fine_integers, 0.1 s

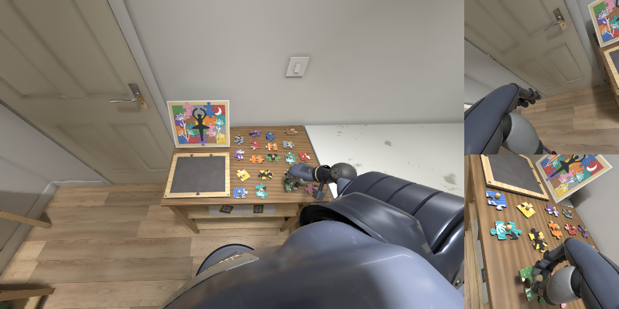R 278 -402 60, 0 0 -100, 94 34 0, 5, tips 15 36 125, 24 55 126, 6 57 126, -10 41 61, -22 40 55. L 350 356 386, 0 0 -100, -100 0 0, 96, tips 15 12 123, 21 -106 124, 4 -106 125, -13 -107 122, -28 -104 102. Base. Head -26 54. Camera 115 -32 698, 53 -26 -81, -44 -90 0
27800,-40190,6015,17982,25752,43,515,1520,3603,12451,2399,5523,12561,641,5714,12551,-950,4077,6069,-2161,4042,5502,35039,35555,38577,-22215,22208,-3,9600,1505,1198,12309,2109,-10566,12424,397,-10619,12530,-1253,-10691,12154,-2811,-10439,10221,0,0,0,-4513,9425

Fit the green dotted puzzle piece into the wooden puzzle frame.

30708,-36970,6554,17981,25744,38,0,1604,4242,12283,2305,5157,12429,657,5406,12446,-1050,4177,5969,-2141,4041,5490,35085,35568,38543,-22217,22214,2,9600,1501,1196,12309,2112,-10564,12424,396,-10617,12530,-1257,-10692,12153,-2813,-10438,10222,28,0,4,-4506,9424
